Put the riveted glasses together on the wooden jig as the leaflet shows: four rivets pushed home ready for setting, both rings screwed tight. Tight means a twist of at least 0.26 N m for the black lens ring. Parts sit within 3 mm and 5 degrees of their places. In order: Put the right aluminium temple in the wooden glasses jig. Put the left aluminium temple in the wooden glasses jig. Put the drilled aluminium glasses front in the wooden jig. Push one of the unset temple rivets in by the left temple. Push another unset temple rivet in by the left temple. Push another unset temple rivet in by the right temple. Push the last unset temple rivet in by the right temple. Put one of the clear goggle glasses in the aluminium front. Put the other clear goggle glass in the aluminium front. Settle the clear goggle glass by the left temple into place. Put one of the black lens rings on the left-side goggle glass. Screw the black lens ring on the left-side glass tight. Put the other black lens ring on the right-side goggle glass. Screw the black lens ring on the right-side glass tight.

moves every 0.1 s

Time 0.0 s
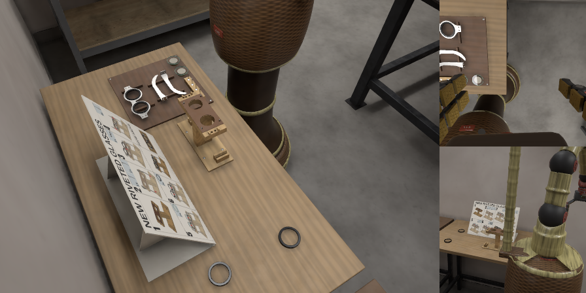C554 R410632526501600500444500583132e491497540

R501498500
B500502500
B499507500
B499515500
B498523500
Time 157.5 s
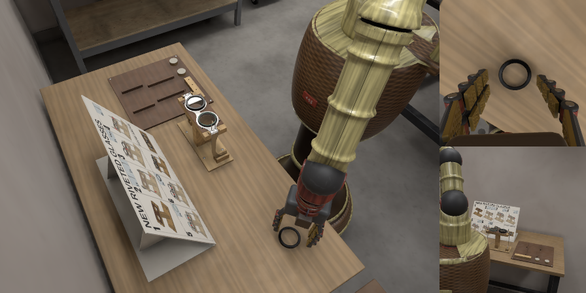C554 R548705333500600501405499532076e570543379

hold
R500499501
hold
hold
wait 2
R499498501
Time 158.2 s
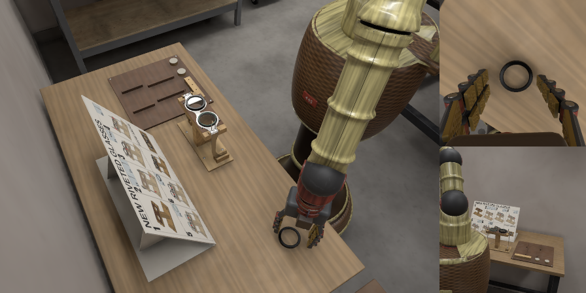C554 R548705333500600500405500531076e570544379

hold
hold
hold
R500501503
R499504504
R498508504
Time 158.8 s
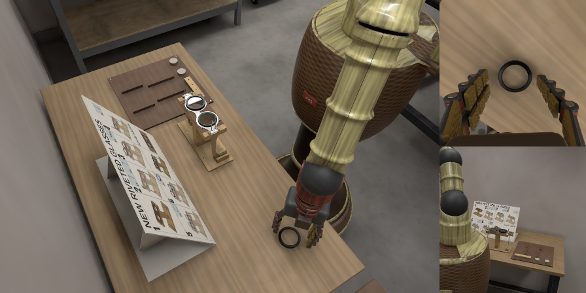C554 R548706333500600500405500531076e569545379

R498510503
R499509503
R500506502
hold
hold
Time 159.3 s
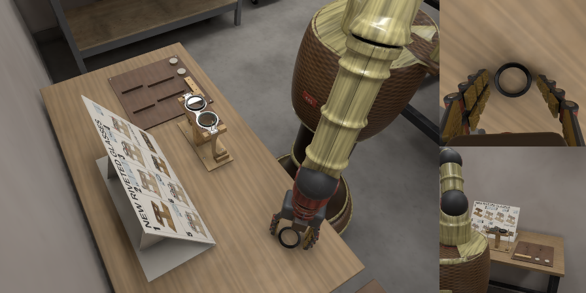C554 R547711334500600500405500531076e568548377

hold
R500498501500500500474
hold
hold
hold
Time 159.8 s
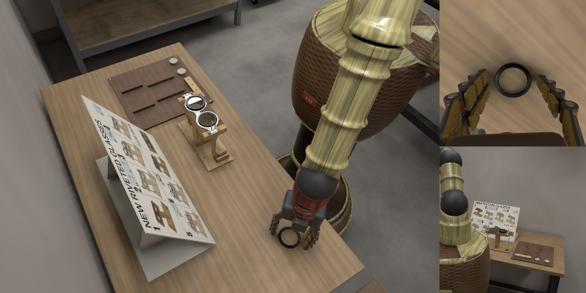C554 R547711333500600500405500531074e568548377

hold
hold
hold
hold
hold
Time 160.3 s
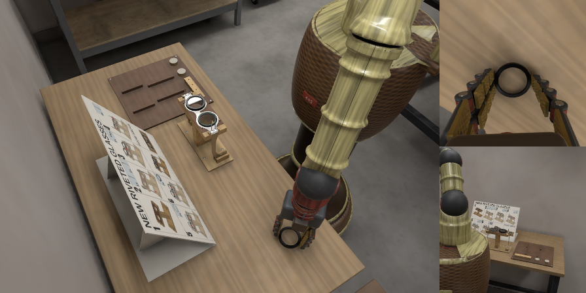C554 R547711333500600500405500531058e568548377

hold
hold
hold
R500496502
R500491503500499500500
R498481505500496500500
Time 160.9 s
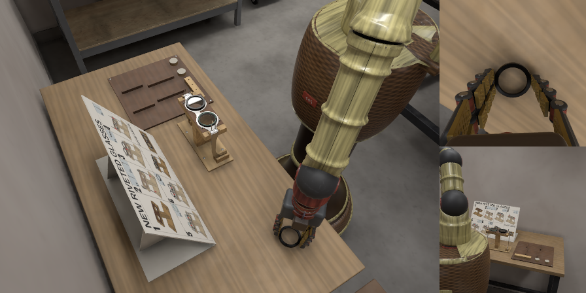C554 R547709334500600500405500530058e568547378

R495470509500491500500
R490458515500485500500
R486450521500480500500
R484444523500476500500
R483443524501474500500
